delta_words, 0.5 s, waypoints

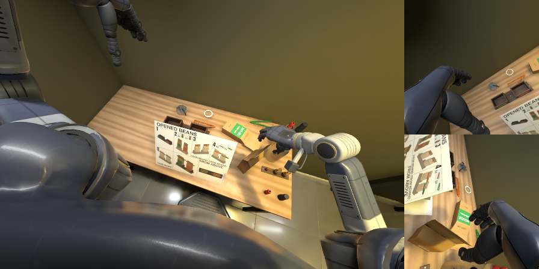R 281 519 241, 11 99 10, -61 -1 80, 57, tips 15 12 125, 21 84 126, 4 84 125, -12 83 122, -28 84 109. L -181 189 360, 0 100 0, -30 0 -95, 96, tips 15 12 123, 21 -106 124, 4 -106 125, -12 -107 122, -28 -104 102. Base. Head 17 61. Camera 1620, 0 87 49, 100 0 0

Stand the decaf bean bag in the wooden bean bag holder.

R left 22 down 15 near 10 ccw 10 tipright 1 close 3t500500499i500498500m500498500r500500500l500500500 L right 0 tipaway 0 B500500500
